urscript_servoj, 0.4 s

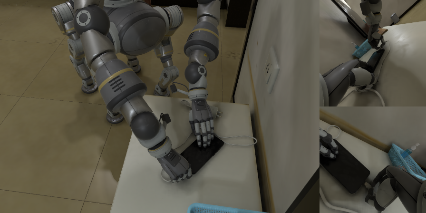R joints 89 27 -47 37 77 -30 -31, 815 -286 0, -6 9 -99, 96 27 -4, 1, tips 16 28 91, 16 46 92, 5 38 52, -9 36 47, -18 35 42. L joints 81 -3 -68 48 -25 -23 64, 732 -139 -4, 24 -14 -96, -83 49 -28, 36, tips 19 -52 89, 17 -98 100, 2 -102 101, -11 -97 100, -24 -87 86. Torso joints 11. Camera 1138 -595 704, -58 43 -70, 60 80 0
servoj([1.5503, 0.4689, -0.8259, 0.6435, 1.3489, -0.5194, -0.5345]) # right
rq_move(252) # right
set_thumb([0.016, 0.028, 0.091]) # right
set_index([0.016, 0.046, 0.092]) # right
set_middle([0.005, 0.038, 0.052]) # right
set_ring([-0.009, 0.036, 0.047]) # right
set_little([-0.018, 0.035, 0.042]) # right
servoj([1.4058, -0.0575, -1.1818, 0.8350, -0.4353, -0.3941, 1.1228]) # left
rq_move(142) # left
set_thumb([0.019, -0.052, 0.089]) # left
set_index([0.017, -0.098, 0.100]) # left
set_middle([0.002, -0.102, 0.101]) # left
set_ring([-0.011, -0.097, 0.100]) # left
set_little([-0.024, -0.087, 0.086]) # left
set_torso([0.011])

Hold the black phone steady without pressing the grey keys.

servoj([1.5894, 0.4326, -0.8105, 0.5558, 1.3986, -0.5747, -0.6262]) # right
rq_move(255) # right
set_thumb([0.018, 0.042, 0.083]) # right
set_index([0.018, 0.035, 0.085]) # right
servoj([1.4350, -0.0939, -1.2210, 0.7233, -0.3329, -0.3758, 1.0839]) # left
rq_move(190) # left
set_thumb([0.020, -0.050, 0.090]) # left
set_index([0.017, -0.090, 0.105]) # left
set_middle([0.003, -0.090, 0.106]) # left
set_ring([-0.011, -0.090, 0.102]) # left
set_little([-0.024, -0.088, 0.086]) # left
set_torso([0.010])
